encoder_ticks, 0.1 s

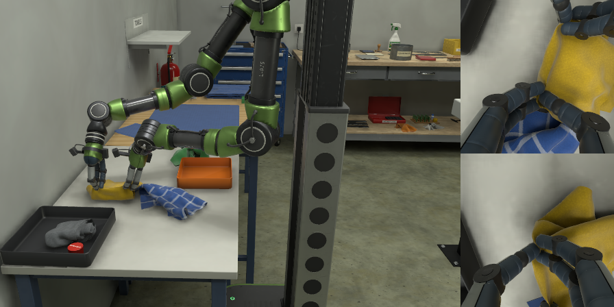R joints -19 29 51 39 -66 102, 612 28 62, 3 0 -100, -9 -100 0, 0, tips 0 -5 145, 12 7 145, -12 4 148. L joints -20 -4 93 34 -51 107, 504 32 62, 34 0 -94, 26 -96 9, 0, tips 0 11 144, 12 0 146, -12 -2 145. Torso joints 749. Base. Camera 164 1305 686, 0 -93 -37, -100 -1 1
1831,2381,2625,2497,1302,3203,0,0,-5,145,12,7,145,-12,4,148,1817,1997,3105,2432,1471,3261,0,0,11,144,12,0,146,-12,-2,145,749,0,0,2048

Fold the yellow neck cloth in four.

1819,2395,2585,2503,1339,3188,0,0,5,140,12,3,143,-12,-7,143,1835,1992,3091,2454,1485,3221,0,0,-6,135,12,15,137,-12,11,139,749,0,0,2048
